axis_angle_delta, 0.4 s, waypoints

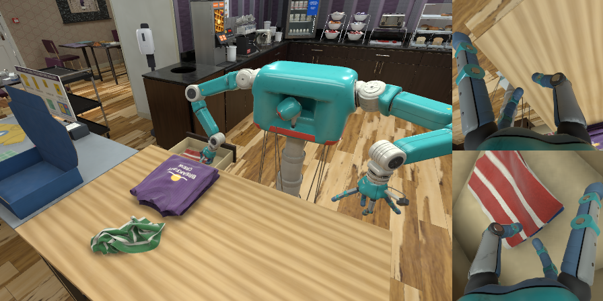R 133 -516 707, 0 -51 -86, 2 86 -51, 27, tips 0 -20 123, 95 0 109, 0 20 123, -96 0 108. L 406 348 984, -1 0 -100, 97 23 -1, 24, tips 0 19 123, 95 0 110, 0 -19 123, -96 0 108. Base. Camera 1112 249 1590, -71 -44 -55, -51 86 -2

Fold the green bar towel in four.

right position: 0.0 3.6 0.3; rotation: 1.00 -0.01 0.01 20.2; gripper: 2.8; thumb: 0.0 0.0 0.0; index: 0.1 0.0 -0.1; middle: 0.0 0.0 0.0; ring: 0.0 0.0 0.0
left gripper: 2.6; thumb: 0.0 0.0 0.0; index: 0.2 0.0 -0.2; middle: 0.0 0.0 0.0; ring: 0.0 0.0 0.0
base: 0.0 0.0 0.0
